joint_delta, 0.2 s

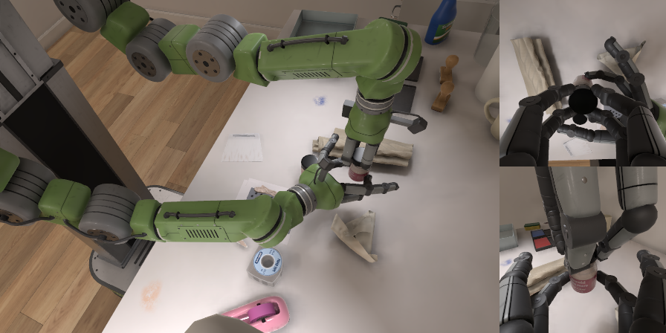R joints -16 10 43 46 78 -57 40, 680 150 112, 49 84 -23, 86 -51 0, 126, tips 18 -79 145, 18 83 142, -18 25 149, -18 -25 149. L joints -4 51 42 16 54 -140 144, 679 153 147, 0 0 -100, -8 -100 0, 21, tips 19 19 145, 18 -18 145, -18 -16 145, -18 17 145. Torso joints 569. Camera 703 -299 736, -32 49 -81, 91 39 -12

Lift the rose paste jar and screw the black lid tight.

R500500500500500500500499t500500500i500499500m500488497r500513497 L500502498500500501498485t499474486i503540476m503535480r503463479
